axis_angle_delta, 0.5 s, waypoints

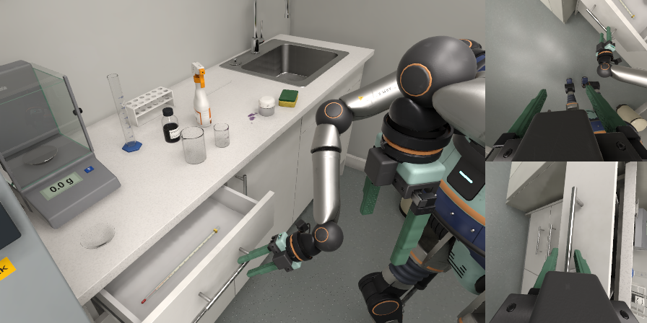R 573 -74 39, 76 -23 -61, 47 -45 76, 32. L 411 150 392, 0 0 -100, 0 -100 0, 80. Camera 642 429 749, -11 -79 -60, -99 15 -3

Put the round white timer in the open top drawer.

right position: -2.3 0.2 8.7; rotation: 0.45 -0.09 -0.89 13.3
left position: 0.0 0.0 0.0
